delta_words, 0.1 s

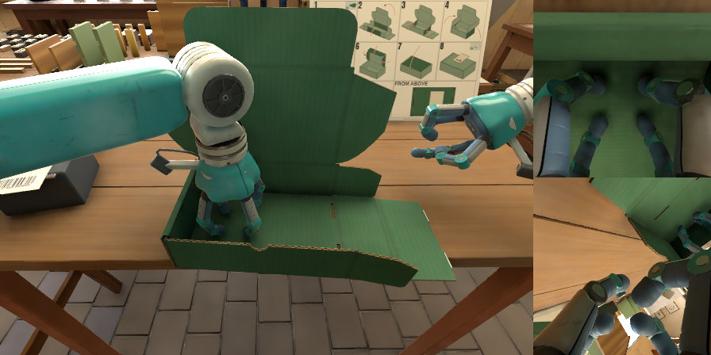R 249 251 346, -76 64 9, -64 -77 7, 6, tips 0 0 123, 19 0 91, 0 19 91, -19 0 91. L -49 319 262, 3 100 0, -66 2 75, 44, tips 0 28 123, 28 0 123, 0 -29 123, -29 0 123. Base. Head 0 42. Camera 335, 0 67 74, 100 0 0

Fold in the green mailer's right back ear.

R left 20 down 23 away 1 ccw 2 tipleft 2 open 1t500500500i500500500m500500501r500500500 L left 2 down 12 near 2 tipnear 1 tipright 1 open 11t500511503i513500504m500500500r499500500 B500500500
